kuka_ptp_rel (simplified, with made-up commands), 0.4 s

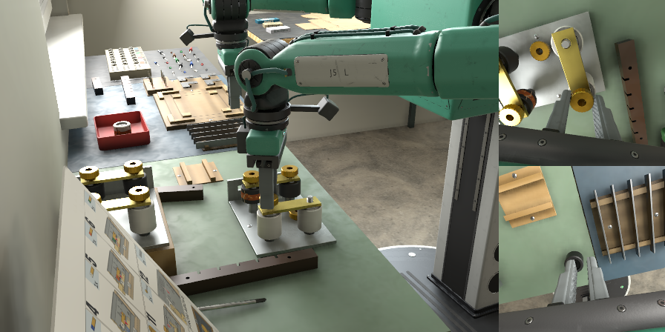R joints 91 40 -86 117 93 -93 88, 496 -134 123, 0 1 -100, -19 -98 -1, 15. L joints 101 47 -105 105 96 -82 -155, 575 238 88, 0 0 -100, 52 86 0, 29. Torso joints 487. Base. Camera 880 964 504, -32 -85 -42, -93 37 -3

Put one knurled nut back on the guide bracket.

R: PTP_REL {A1 -0.04, A2 -0.01, A3 -0.04, A4 0.00, A5 -0.06, A6 0.04, A7 0.00}
L: PTP_REL {A1 0.59, A2 -0.19, A3 -0.90, A4 -0.07, A5 0.36, A6 0.47, A7 -2.91}
L: GRIP(0.2)
